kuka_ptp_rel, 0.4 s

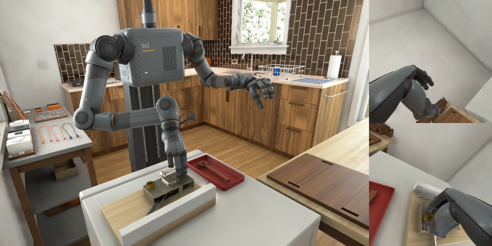R joints 5 28 -43 116 -12 -87 75, 486 -151 79, 2 2 -100, 90 -44 1, 17, tips 17 30 123, 25 63 125, 6 65 124, -14 42 56. L joints -26 42 -3 135 37 -12 0, 508 249 255, 70 -30 -65, -60 26 -76, 48, tips 17 -15 124, 26 -79 125, 6 -79 125, -13 -40 66. Torso joints 782. Camera 1046 -506 482, -78 53 -33, 57 82 -4

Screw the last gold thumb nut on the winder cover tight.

R: PTP_REL {A1 2.56, A2 -11.13, A3 2.04, A4 -8.40, A5 -7.31, A6 -13.72, A7 14.26}
R: GRIP(2.3)
R: SET_thumb({thumb_x -0.4, thumb_y 2.8, thumb_z -1.1})
R: SET_index({index_x 0.0, index_y -0.6, index_z -0.9})
L: PTP_REL {A1 -0.09, A2 -0.13, A3 0.00, A4 0.17, A5 -0.14, A6 -0.10, A7 -0.02}
